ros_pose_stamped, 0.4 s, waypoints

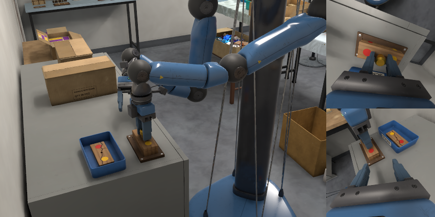R 401 -382 985, 74 36 -57, 44 -90 0, 66. L 505 -274 956, 1 0 -100, 60 80 1, 35. Base. Camera 1356 215 1574, -79 -38 -47, -42 91 -4
right_pose: {position: {x: 0.4007, y: -0.3820, z: 0.9850}, orientation: {x: -0.864, y: -0.200, z: -0.450, w: 0.104}}
right_gripper: {position: 0.0661}
left_pose: {position: {x: 0.5052, y: -0.2736, z: 0.9561}, orientation: {x: 0.314, y: 0.949, z: 0.002, w: 0.003}}
left_gripper: {position: 0.0348}
base: {forward: 0.0000, left: 0.0000, turn_left: 0.000}

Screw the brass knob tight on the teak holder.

right_pose: {position: {x: 0.4005, y: -0.3819, z: 0.9853}, orientation: {x: -0.864, y: -0.200, z: -0.450, w: 0.104}}
left_pose: {position: {x: 0.5048, y: -0.2733, z: 0.9555}, orientation: {x: -0.104, y: 0.995, z: 0.001, w: 0.004}}
base: {forward: 0.0000, left: 0.0001, turn_left: 0.000}
